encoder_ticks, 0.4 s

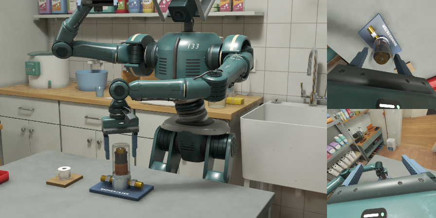R joints 98 56 -36 121 -92 82 36, 410 -171 585, 77 52 -36, 56 -83 -1, 110. L joints 77 4 -81 61 -105 91 -82, 536 -9 124, 0 0 -100, 67 -75 0, 74. Torso joints 441. Base. Camera 1613 687 528, -87 -44 -20, -45 89 0
3163,2690,1643,3427,1000,2983,2454,110,2928,2090,1127,2746,853,3086,1118,74,441,0,0,2048

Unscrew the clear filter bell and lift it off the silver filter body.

3164,2689,1643,3427,1000,2983,2454,110,2921,2089,1122,2742,848,3077,1116,74,441,0,0,2048
